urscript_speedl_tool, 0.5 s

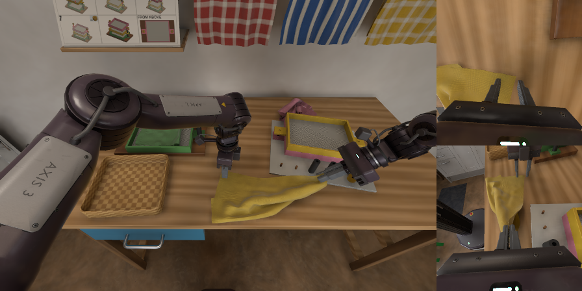R 308 483 319, -71 71 0, 8 8 99, 2. L 26 571 407, -1 100 -4, 18 4 98, 35. Base. Head 0 47. Camera 594, 0 73 68, 100 0 0

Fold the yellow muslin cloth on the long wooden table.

speedl(in_tool([0.000, 0.000, 0.000, 0.00, 0.00, 0.00]), a=5) # right
rq_move(255) # right
speedl(in_tool([0.001, 0.002, 0.007, 0.00, 0.00, 0.00]), a=5) # left
rq_move(174) # left
set_base([0.000, 0.000, 0.000])
set_head([0.00, 0.00])
